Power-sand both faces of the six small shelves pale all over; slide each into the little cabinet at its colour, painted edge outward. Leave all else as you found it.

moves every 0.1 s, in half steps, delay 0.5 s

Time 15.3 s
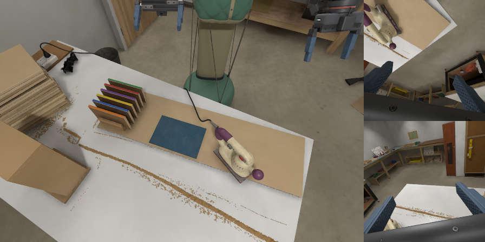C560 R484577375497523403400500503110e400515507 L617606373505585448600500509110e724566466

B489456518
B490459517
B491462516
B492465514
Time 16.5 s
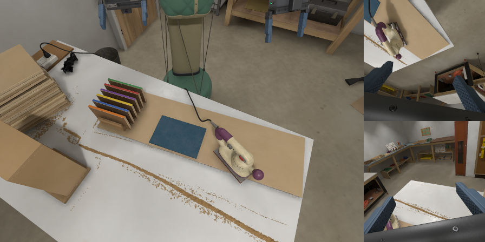C560 R461578379512523403401500488110e357515498 L592606398512585449597500523110e684566506

hold
hold
hold
hold
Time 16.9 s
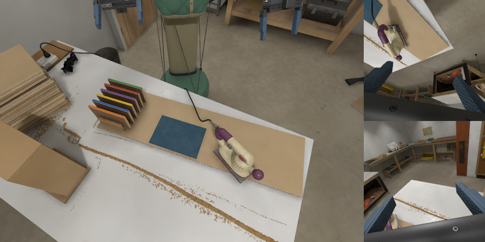C560 R458577380514523404401500486110e353515496 L589606400513585450597500525110e679566509

hold
hold
R509512507502502499500e506518467 L491504489503498501500
R523530510504506498497e512528445 L483514468505496502496
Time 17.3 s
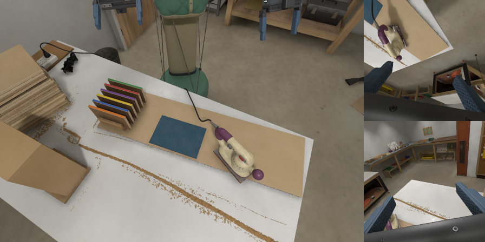C560 R459577380514523404401500486110e353515496 L590606400513585450597500525110e679566510

R543558515508510499500e545514426 L471530438513492506500
R562580520513514499494e582494411 L460542413518488508493
R575594526514516498500e609488402 L455548400519488510500
R580598532514518498500 L454550398519486510490
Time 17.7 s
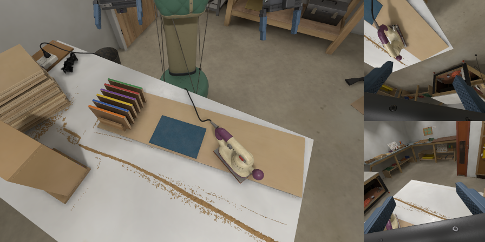C560 R459578380513523404401500486110e353516495 L589607400513586450597500526110e678566509

R581598536514518498500 L452550398521486509500
R581594536514518498495 L451546399521486509500
R576596534514518497500e630528404 L451544399519486510497e401524393
R578598533514516497500e631538408 L449546395519486510494
